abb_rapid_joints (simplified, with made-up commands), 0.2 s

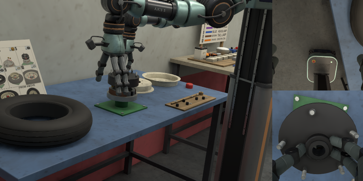R joints -22 38 119 33 -90 -16, 320 -361 170, 2 -1 -100, 84 55 2, 37, tips 0 -27 145, 12 27 146, -12 27 147. L joints 49 -15 45 -10 -96 101, 639 91 256, 0 0 -100, 0 -100 0, 126, tips 0 75 145, 12 -74 147, -12 -74 147. Torso joints 880. Base. Camera 1133 990 528, -53 -81 -27, -85 52 9
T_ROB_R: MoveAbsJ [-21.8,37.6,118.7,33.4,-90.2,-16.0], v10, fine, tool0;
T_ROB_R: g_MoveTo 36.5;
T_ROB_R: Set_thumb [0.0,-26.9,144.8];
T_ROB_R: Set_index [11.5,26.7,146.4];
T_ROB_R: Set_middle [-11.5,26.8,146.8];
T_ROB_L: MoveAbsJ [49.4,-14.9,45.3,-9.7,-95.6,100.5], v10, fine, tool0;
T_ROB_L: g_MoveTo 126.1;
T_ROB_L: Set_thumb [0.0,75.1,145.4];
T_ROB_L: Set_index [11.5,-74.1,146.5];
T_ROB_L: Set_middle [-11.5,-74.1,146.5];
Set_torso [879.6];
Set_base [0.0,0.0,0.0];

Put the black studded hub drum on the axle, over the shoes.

T_ROB_R: MoveAbsJ [-21.8,37.0,118.4,32.8,-90.1,-16.4], v30, fine, tool0;
T_ROB_R: g_MoveTo 21.6;
T_ROB_R: Set_thumb [0.0,5.5,130.0];
T_ROB_R: Set_index [11.5,0.6,137.0];
T_ROB_R: Set_middle [-11.5,-1.2,135.8];
T_ROB_L: MoveAbsJ [49.2,-14.9,45.7,-9.7,-95.7,100.4], v10, fine, tool0;
